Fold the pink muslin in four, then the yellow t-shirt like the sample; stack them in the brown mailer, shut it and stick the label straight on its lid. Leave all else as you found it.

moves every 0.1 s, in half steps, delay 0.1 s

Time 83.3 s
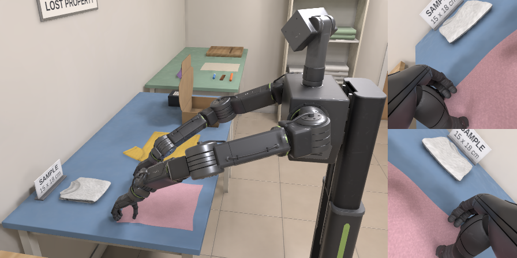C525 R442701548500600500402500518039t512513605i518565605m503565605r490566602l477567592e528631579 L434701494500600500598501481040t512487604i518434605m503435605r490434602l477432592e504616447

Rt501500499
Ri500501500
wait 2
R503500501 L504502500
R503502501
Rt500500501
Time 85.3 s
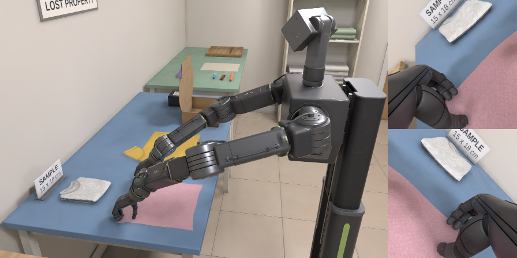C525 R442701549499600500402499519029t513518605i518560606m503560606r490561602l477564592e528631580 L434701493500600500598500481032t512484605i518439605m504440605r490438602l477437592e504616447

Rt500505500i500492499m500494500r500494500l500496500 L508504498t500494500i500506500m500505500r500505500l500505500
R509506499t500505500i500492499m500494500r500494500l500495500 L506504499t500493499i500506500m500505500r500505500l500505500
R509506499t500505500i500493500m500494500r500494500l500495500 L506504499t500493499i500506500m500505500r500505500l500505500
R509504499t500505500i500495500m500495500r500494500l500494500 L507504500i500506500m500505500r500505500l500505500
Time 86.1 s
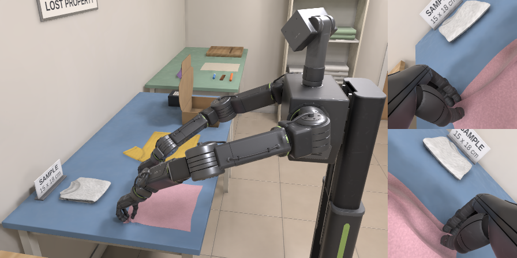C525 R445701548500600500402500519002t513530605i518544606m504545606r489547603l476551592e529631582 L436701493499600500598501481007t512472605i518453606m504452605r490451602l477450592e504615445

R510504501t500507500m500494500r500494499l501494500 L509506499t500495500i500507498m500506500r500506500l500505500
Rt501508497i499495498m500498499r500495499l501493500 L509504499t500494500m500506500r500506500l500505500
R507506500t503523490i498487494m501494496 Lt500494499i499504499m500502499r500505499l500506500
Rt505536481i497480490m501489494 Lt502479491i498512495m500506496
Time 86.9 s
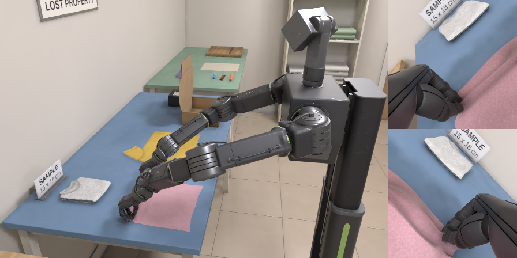C525 R446701548500600500402500519000t512533605i518541605m503540606r489538602l477540592e529631583 L437701493500600500598500481000t514467605i518457606m505458605r489462602l476460592e505615444

Lm500510494
hold
L502504499
R503502501 L503500498
R505496501501498502500 L506496499
R507488500 L508488498499500503500
R511482498500500504500 L511480498t504465479
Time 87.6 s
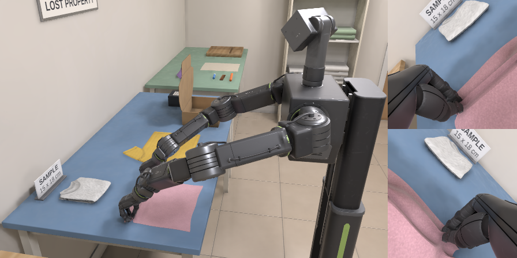C525 R446701548500600500402500518000t512534605i518542605m503540606r489538602l477540592e529631583 L437701493500600500598500481000t514467604i518457606m504459605r489462602l477461592e505615443

R512476497500500504500 L511474498500498504500
R513474499500500504500 L512474500500498504500
R512474500500500504500 L512476500500500504500
R510476501 L511476498
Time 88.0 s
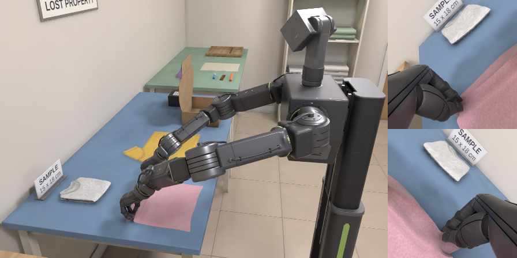C525 R447697548497600501402497518000t512534605i518542605m503540606r489538602l477540592e530630587 L439697492497600500598503482000t514466604i518456606m504460604r489462602l477461592e505613440

R509478499499500503500 L511478498499500503500
R508482498499498503500 L508482498501500502500
R506488499 L506488499501500502500
L504494500
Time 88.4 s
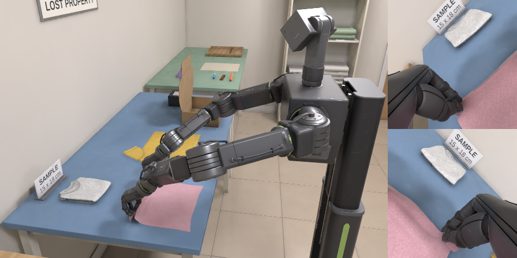C525 R449694547495600501402495518000t512534605i518542605m503540606r489538602l477540592e530629590 L440694492496600500598504482000t514466604i518456606m504460604r489462602l477461592e505611437

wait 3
R503498501
hold
R504496500501500502500 L504496500
R509490499 L507490500499500503500
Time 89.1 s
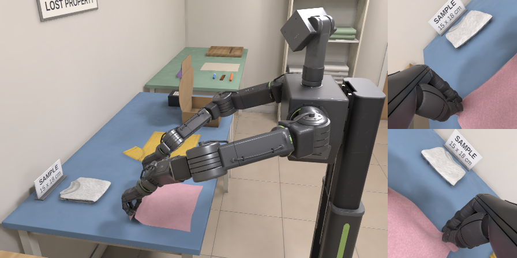C525 R449693547495600501402495518000t512534605i518542605m503540606r489538602l477540592e530628590 L440693492495600501598505482000t514466604i518456606m504460604r489462602l477461592e506610437

R513482499500500504500 L512482497500500504500
R520474498501502506500 L517474497502500508500
R524468497502502511500 L523466496503500510500e506484475
R530462496503500512500 L528462497502500511500
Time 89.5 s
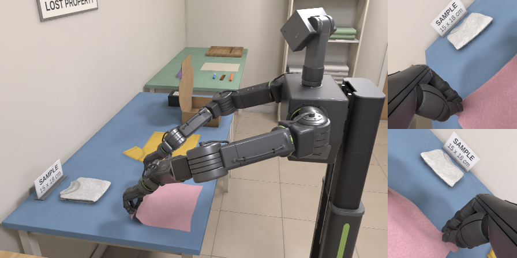C525 R450691547493600501402493518000t512534605i518542605m503540606r489538602l477540592e531628592 L441691492493600501598507482000t514466604i518456606m504460604r489462602l477461592e506609434

R534462494503500512500e509486527 L534462494503500512500
R538464494503500512500 L536464495503500512500
R541468494504500514500 L540468493504500514500
R544470492503500517500 L543472493503500517500
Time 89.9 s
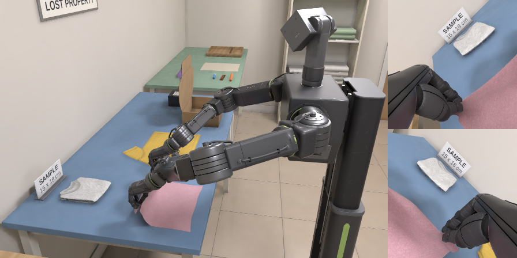C525 R455684546485599503403485518000t512534605i518542605m503540606r489538602l477540592e533626597 L446684491485599503597515482000t514466604i518456606m504460604r489462602l477461592e508607428

R545474494503500517500 L546476491503500517500
R547476493503500517500 L547476493503500517500
R548482495503500517500 L549480492504500519500
R549486492504500519500e514508515 L549486492504500519500e517512474
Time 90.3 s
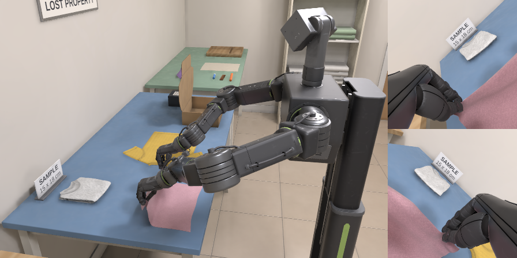C525 R463679545475597505405475518000t512534605i518542605m503540606r489538602l477540592e536626602 L454679490476597504595525482000t514466604i518456606m504460604r489462602l477461592e512607421

R547494493502500520500e513510513 L549494492504500519500e517514478
R547500493502500520500 L546500491504500519500
R545508494503500517500e510514506 L544508492503500517500
R541512490502498515500e513524502 L540512493502500515500
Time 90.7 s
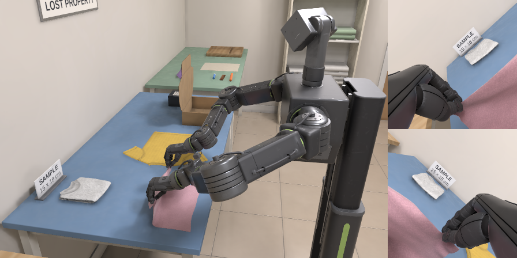C525 R471678544464593507409463517000t512534605i519542605m503540606r489538602l477540592e539628605 L461678488464593507592536483000t514466604i518456606m504460604r489462602l477461592e515610416

R537512485502498515500e555594495 L536514495502500515500
R538516494502500515500e590634491 L538516494502500515500i497524488
R541520503505504516500e594626490 L541520494503500517500
R544526507504504519500e574584491 L545522494503500517500
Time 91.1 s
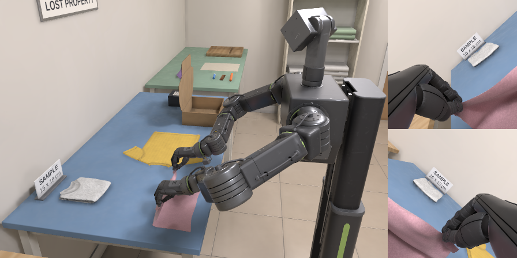C525 R477680541456589507412455516000t512534605i519542605m503540606r489538602l477540592e546641604 L468680487456589508588545484000t514466604i518456606m504460604r489462602l477461592e517614414

R542528501504502519500e559560490 L543526493503500517500e521550492
R537530496503500517500e553548492 L538528494504500514500e526554489
R535528496504500514500e551544488 L534528494504500514500e531556489
R528526497502500511500e545538490 L527524495502500511500e525546492
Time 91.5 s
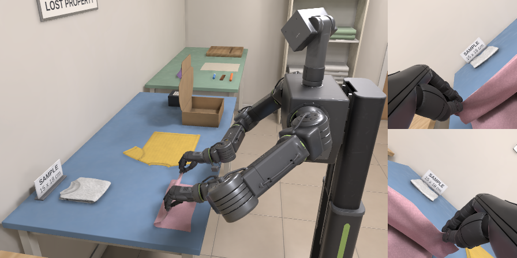C525 R484684542447584510417446516000t512534605i519542605m503540606r489538602l477540592e558654603 L475684486447584510583554485000t514466604i519456606m504461604r489462602l477461592e521622412

R524520497501500509500e536530490 L523520496501500509500e520536495
R515514498501500506500e524518493 L515514498e512522497
hold
L503502498501500502500
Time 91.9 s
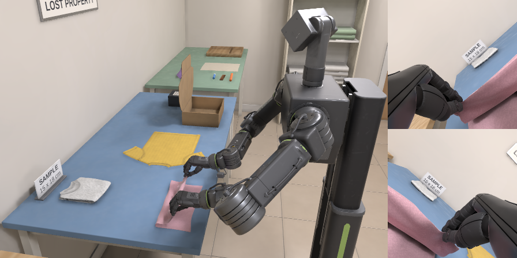C525 R488688541443581511420442515000t512534605i519542605m503540606r489538602l477540592e565660601 L479688485443581511580558485000t514465604i519456606m504461604r489462602l477461592e525629411

L502500499
hold
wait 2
R505502501500500504500 L504502500500500504500
R510506501501500509500e519512496 L508504498501500509500e511518498
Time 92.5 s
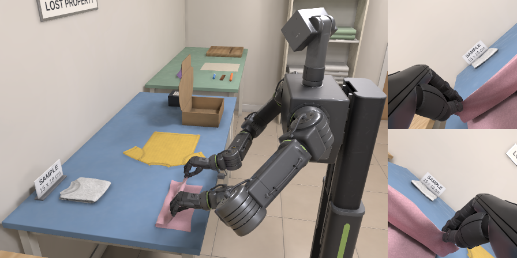C525 R488688541442581511421441515000t512534605i519542605m503540606r489538602l477540592e565660601 L479688485442581511580559486000t514465604i519456606m504461604r489462602l477461592e525629411

R514510501502500515500e530520492 L511510496501500513500e518528499
R518514499503500517500e535522488 L515514494503500517500e521534499
R520518498505498520500e535522488 L518516494503500521500e520534502
R521520499503498521500e533520490 L518518494503500521500e521536504
